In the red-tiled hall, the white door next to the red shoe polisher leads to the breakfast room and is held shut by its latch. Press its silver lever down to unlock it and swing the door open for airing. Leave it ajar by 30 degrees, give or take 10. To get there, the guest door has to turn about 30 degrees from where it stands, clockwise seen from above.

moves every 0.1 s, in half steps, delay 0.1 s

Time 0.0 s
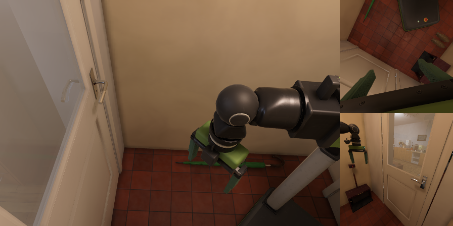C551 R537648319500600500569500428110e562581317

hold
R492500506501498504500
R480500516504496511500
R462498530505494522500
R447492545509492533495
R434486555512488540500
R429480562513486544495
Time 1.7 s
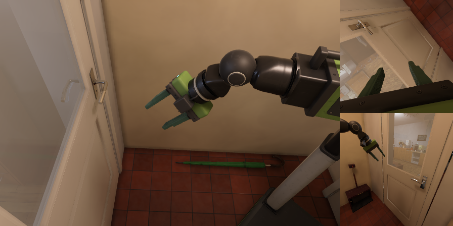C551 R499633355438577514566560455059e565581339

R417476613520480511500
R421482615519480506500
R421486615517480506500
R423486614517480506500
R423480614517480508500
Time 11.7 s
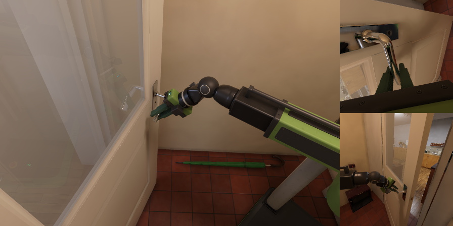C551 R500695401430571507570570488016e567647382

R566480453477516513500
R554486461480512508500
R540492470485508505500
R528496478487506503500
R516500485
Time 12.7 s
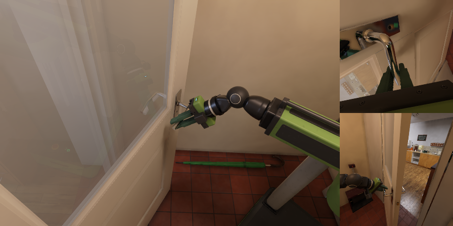C551 R517691389425566504562572470016e587647372

R496498501493502503534
hold
hold
hold
R500496500
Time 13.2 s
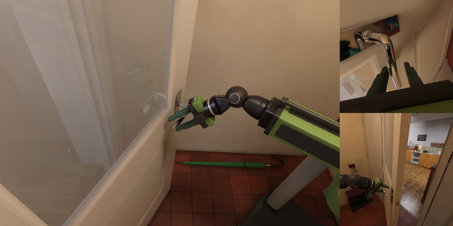C551 R516691389425566503562572468047e587647373

hold
R502496498498498502500
R509488498495492505500
R521478499489484512500
R537466500484474517500
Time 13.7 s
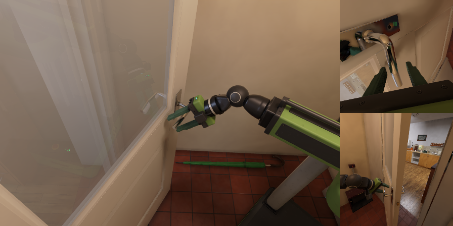C551 R517690389424565501561572468049e588647374

R559456509479470520500
R583452521479468520500
R605458534480470516500
R619472545481476510500
R627486553485482503500
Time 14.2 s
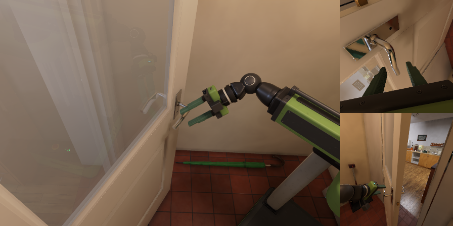C551 R530683392418554479558576470049e602647388

R630494560488488499500
R621498556
R600500547495496497500
R569502532
R537502517
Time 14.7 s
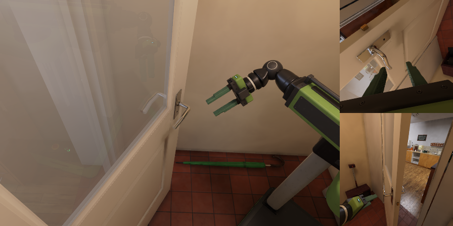C551 R555680403420550468559575469049e621647403

hold
hold
hold
hold
hold
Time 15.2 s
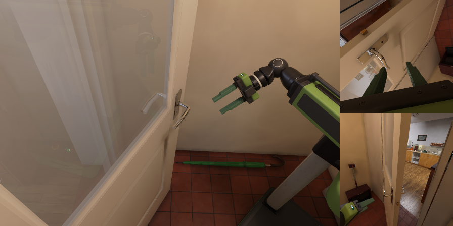C551 R559681405420550467560574468049e625647405

R500500500
hold
hold
hold
hold
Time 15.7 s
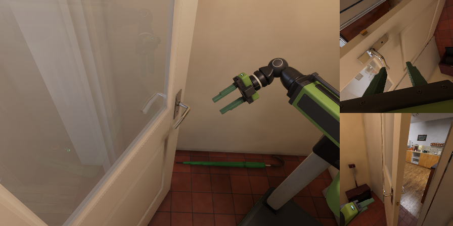C551 R559681405420550467560574468049e625647405

hold
hold
hold
hold
hold
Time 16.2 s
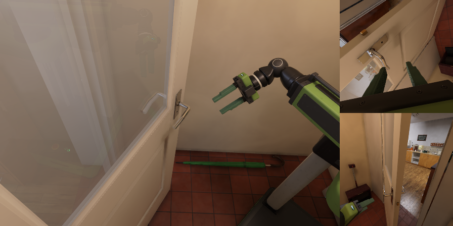C551 R559681405420550467560574468049e625647405

hold
hold
hold
hold
hold
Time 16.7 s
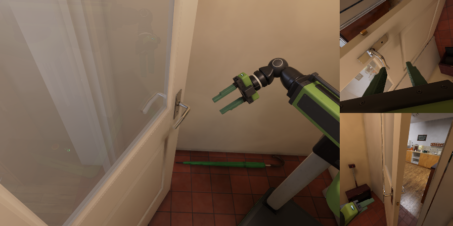C551 R559681405420550467560574468049e625647405

done
